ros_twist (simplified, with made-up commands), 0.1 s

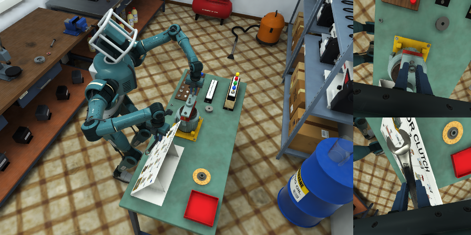R 430 -346 1101, 0 0 -100, 98 -20 0, 17. L 505 127 1022, -1 0 -100, 100 -3 -1, 16. Base. Camera 699 -1061 2150, -16 63 -76, 96 29 4

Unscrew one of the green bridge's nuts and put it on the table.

right_twist: {linear: {x: 0.000, y: 0.000, z: 0.000}, angular: {x: 0.00, y: 0.00, z: 0.00}}
right_gripper: {position: 0.000}
left_twist: {linear: {x: 0.092, y: 0.185, z: 0.073}, angular: {x: 0.00, y: -0.01, z: -1.68}}
left_gripper: {position: 0.000}
cmd_vel: {linear: {x: 0.000, y: 0.000}, angular: {z: 0.00}}
